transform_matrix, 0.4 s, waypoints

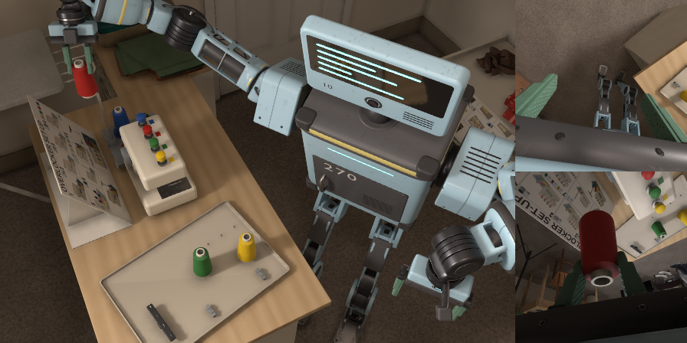R 254 -755 479, 34 22 -91, -55 84 0, 39. L 388 254 407, 1 -1 -100, 7 -100 1, 110. Base. Camera 961 176 1430, -54 -30 -79, -50 87 1
right matrix: -0.764 -0.546 0.344 0.254 -0.500 0.838 0.219 -0.755 -0.407 -0.004 -0.913 0.479; gripper: 0.039
left matrix: 0.998 0.069 0.007 0.388 0.069 -0.998 -0.012 0.254 0.006 0.012 -1.000 0.407; gripper: 0.110
base: 0.000 0.000 0.000

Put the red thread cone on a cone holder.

right matrix: -0.809 -0.462 0.362 0.200 -0.426 0.887 0.180 -0.780 -0.404 -0.009 -0.915 0.445; gripper: 0.029
left matrix: 0.998 0.069 0.006 0.388 0.069 -0.998 -0.012 0.254 0.005 0.012 -1.000 0.406
